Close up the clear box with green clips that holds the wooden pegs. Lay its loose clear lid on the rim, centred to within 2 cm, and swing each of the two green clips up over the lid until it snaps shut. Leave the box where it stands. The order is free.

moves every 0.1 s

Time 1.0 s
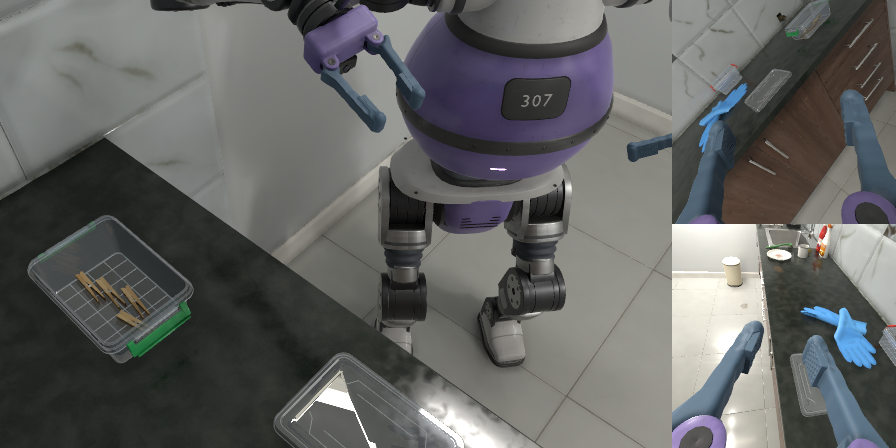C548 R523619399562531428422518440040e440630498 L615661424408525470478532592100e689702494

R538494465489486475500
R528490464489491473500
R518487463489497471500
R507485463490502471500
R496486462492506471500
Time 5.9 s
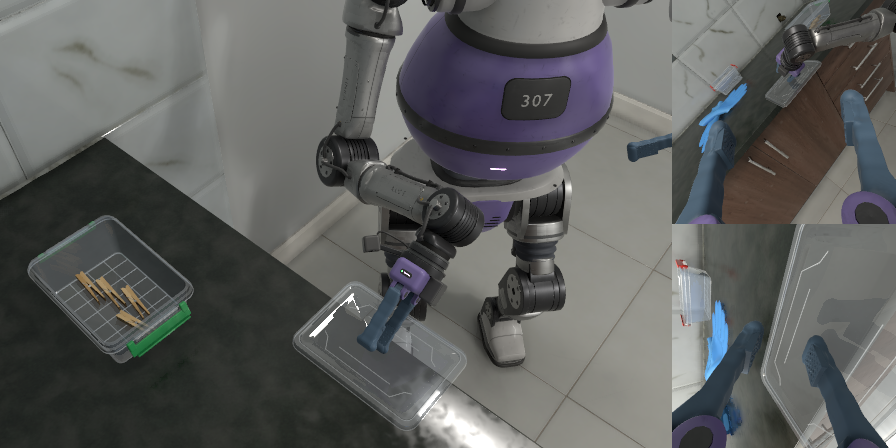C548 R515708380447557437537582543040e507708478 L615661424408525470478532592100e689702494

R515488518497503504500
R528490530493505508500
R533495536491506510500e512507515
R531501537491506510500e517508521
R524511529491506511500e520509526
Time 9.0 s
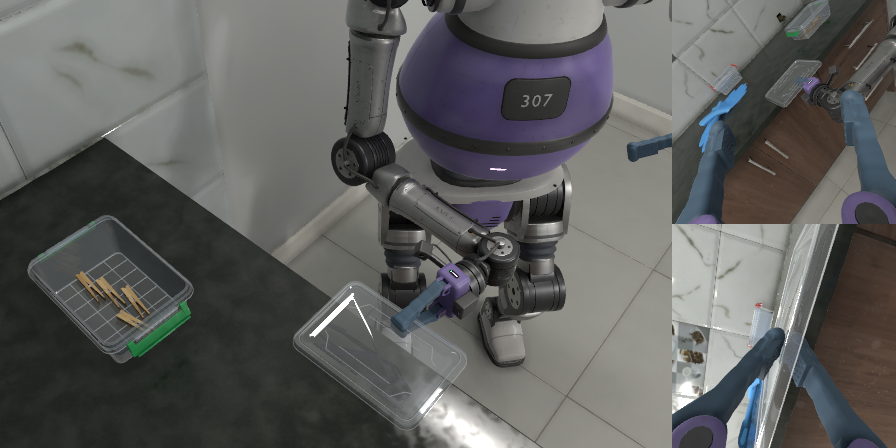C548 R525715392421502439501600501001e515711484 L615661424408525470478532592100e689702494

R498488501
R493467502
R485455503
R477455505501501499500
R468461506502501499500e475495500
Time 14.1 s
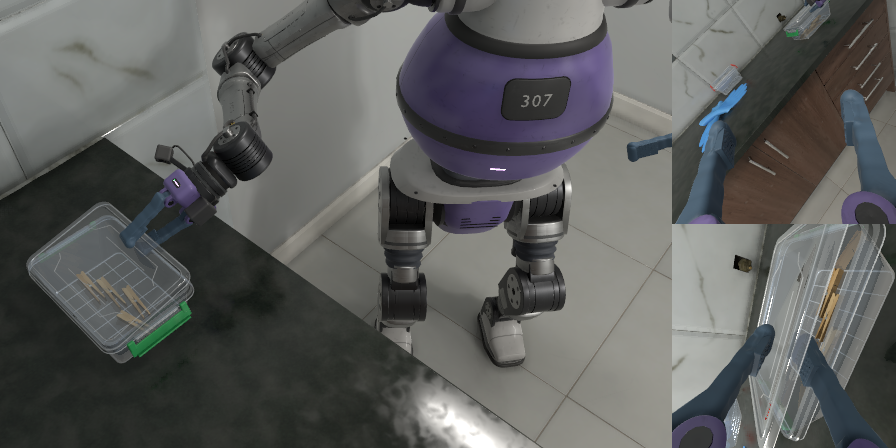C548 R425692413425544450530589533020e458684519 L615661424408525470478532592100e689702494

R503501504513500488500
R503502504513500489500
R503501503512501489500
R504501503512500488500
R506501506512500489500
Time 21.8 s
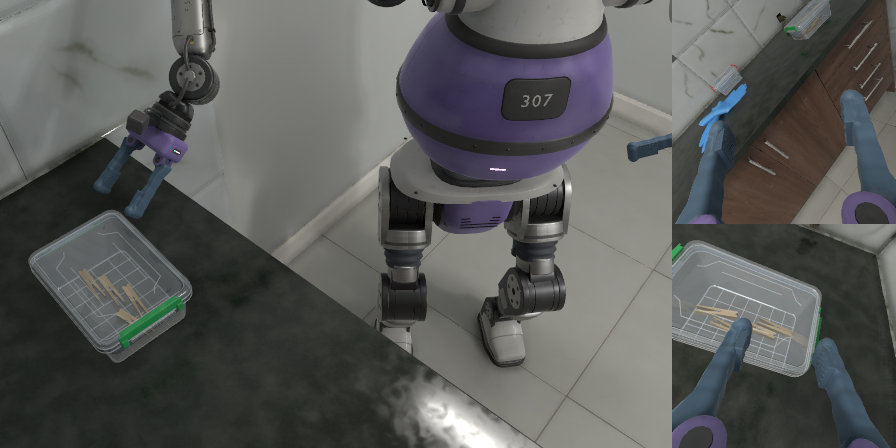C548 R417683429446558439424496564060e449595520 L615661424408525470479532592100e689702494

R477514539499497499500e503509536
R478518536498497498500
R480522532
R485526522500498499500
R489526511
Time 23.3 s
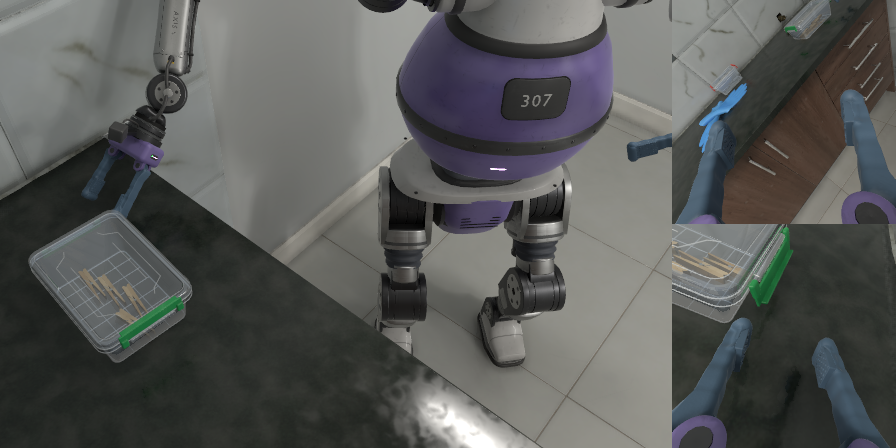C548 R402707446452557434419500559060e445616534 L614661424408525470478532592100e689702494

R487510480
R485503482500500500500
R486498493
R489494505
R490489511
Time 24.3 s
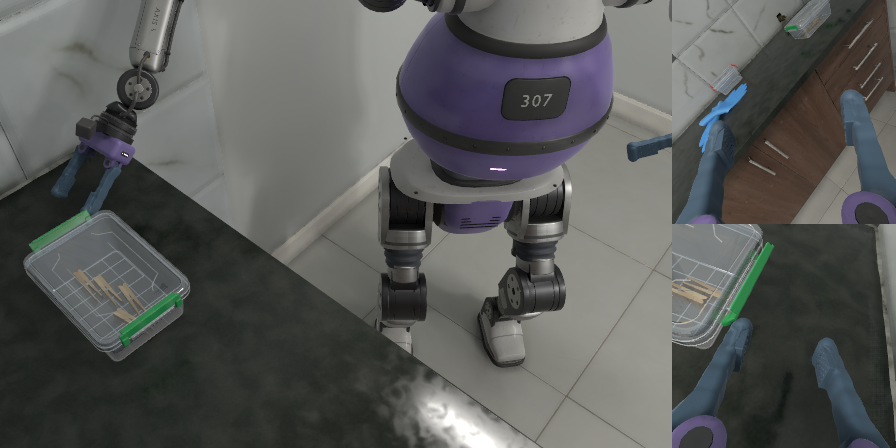C548 R392701443452557434419500559060e445613532 L614661424408525470478532592100e689702494

R498476500
R494470500
R501478487498502497500
R510492472496505494500
R514499465495506494500
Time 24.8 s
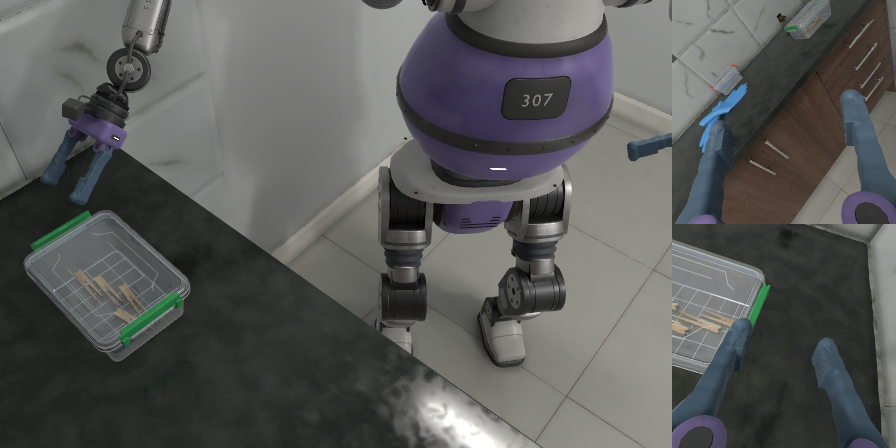C548 R392689439452558434421504561060e446604527 L615661424408525470478532592100e689702494

R514501467495505494500
R510509476497503496500
R504517485
R501519492
R500516498e495516500
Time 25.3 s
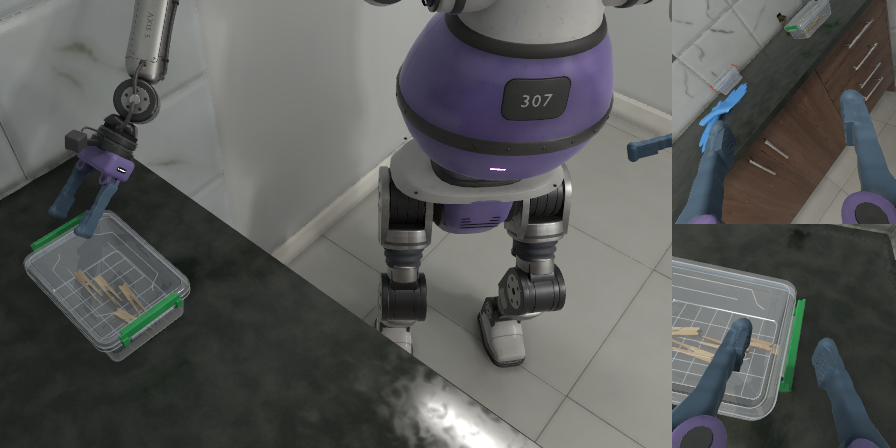C548 R397695425452558434425513565060e443608517 L614661424408525470478532592100e689702494

R500508500
R501507501
hold
hold
R501506500502500500460
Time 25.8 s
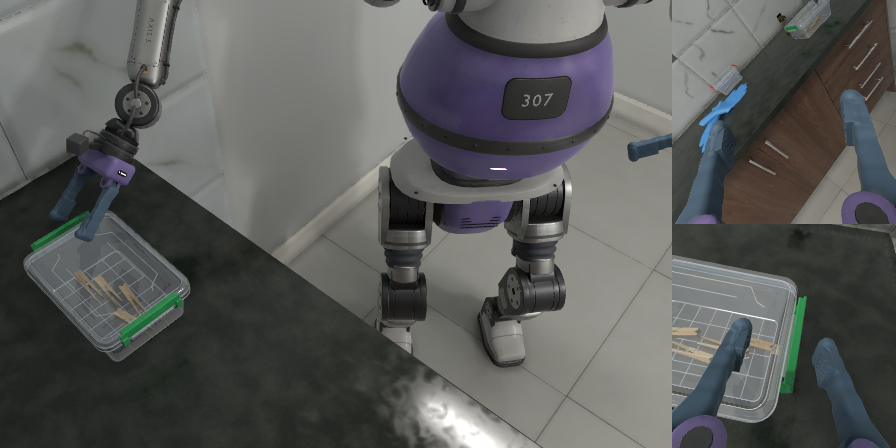C548 R397696425452557433426514565060e443610518 L615661424408525470478532592100e689702494

R501506500502500500460
R501506500501499500460
R500507501502499501460
R498508503502500501473
hold
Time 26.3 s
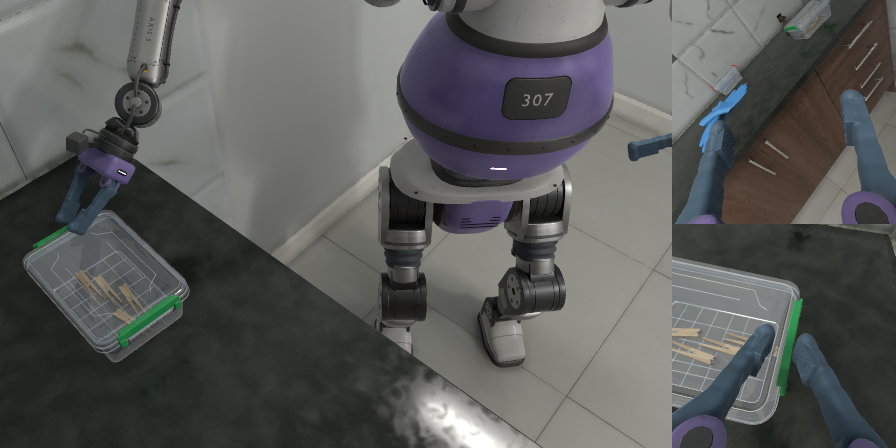C548 R397695425452556433426515565017e443611518 L615661424408525470478532592100e689702494

hold
hold
hold
hold
R503486502502499499540
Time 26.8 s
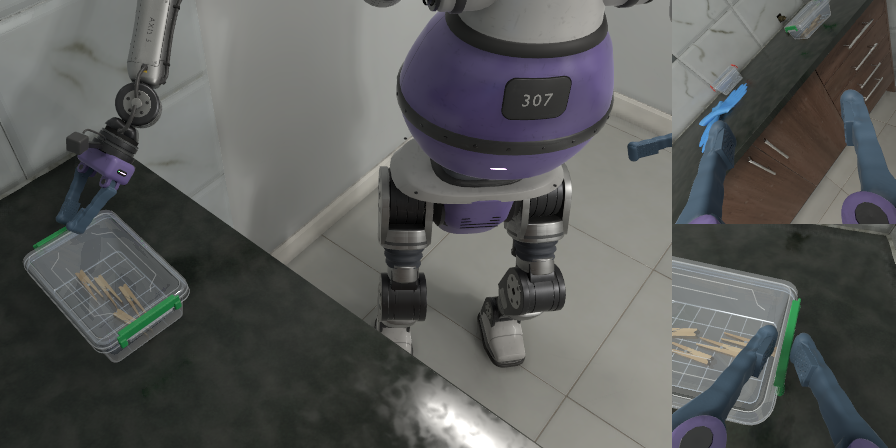C548 R397695425452557433426514565014e443610518 L615661424408525470478532592100e689702494

R505465504502499499540
R510453513501500501540
R518456523501500501540
R521466530500500500540
R522476531500500499525
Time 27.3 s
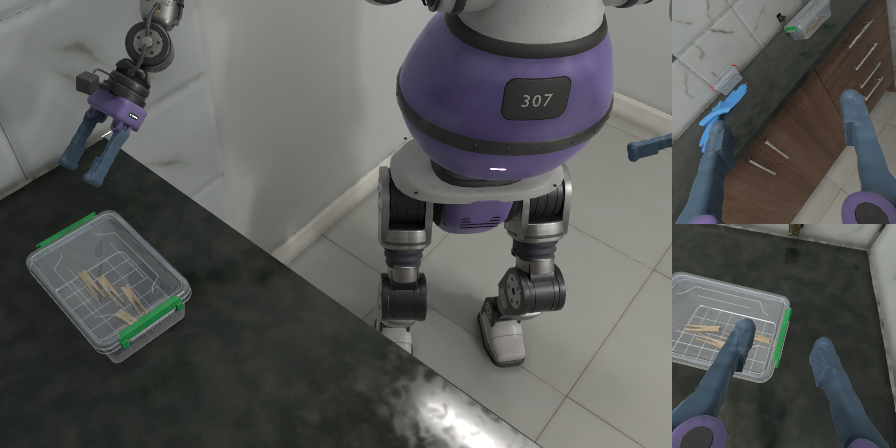C548 R406674436452557434426513566063e453590527 L615661424408525470478532592100e689702494

R518485525
R512491517
R506497508
hold
hold
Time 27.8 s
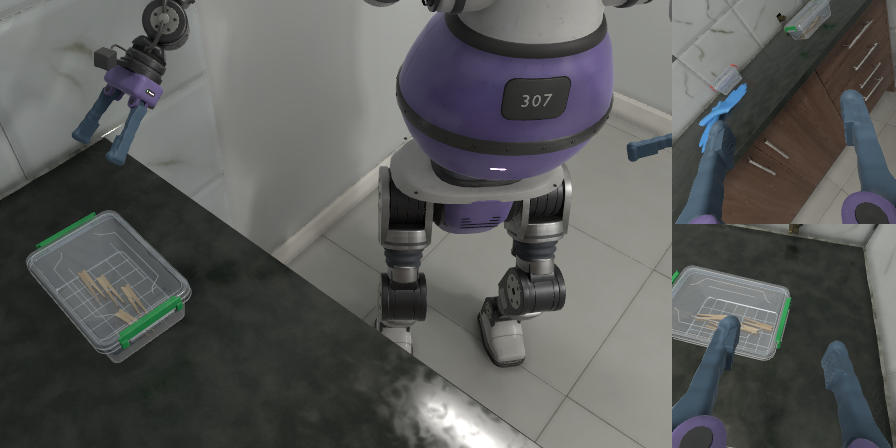C548 R410670442452558434426513566080e459585535 L614661424408525470479532592100e689702494

hold
hold
hold
hold
R500500500
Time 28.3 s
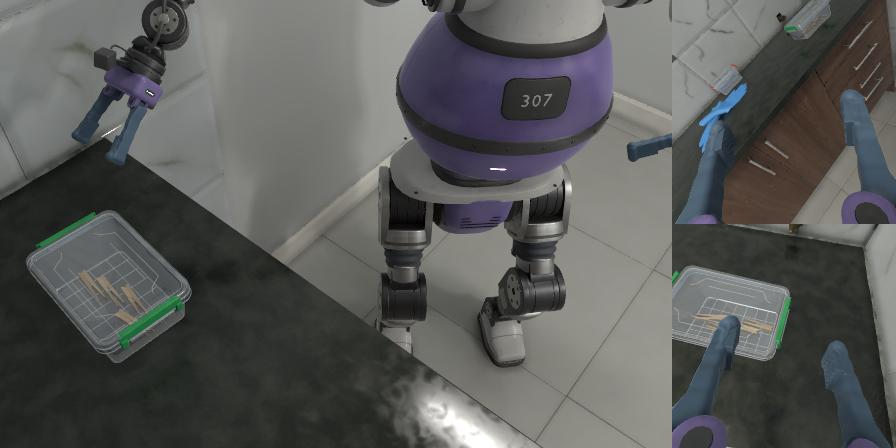C548 R410670442452558434426513566080e459585535 L614661424408525470478532592100e689702494

hold
hold
hold
hold
hold
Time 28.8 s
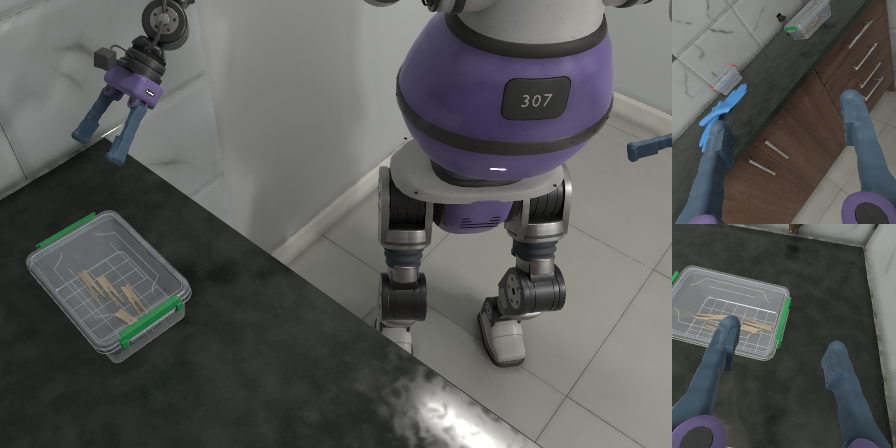C548 R410670442452558434426513566080e459585535 L615661424408525470478532592100e689702494

done
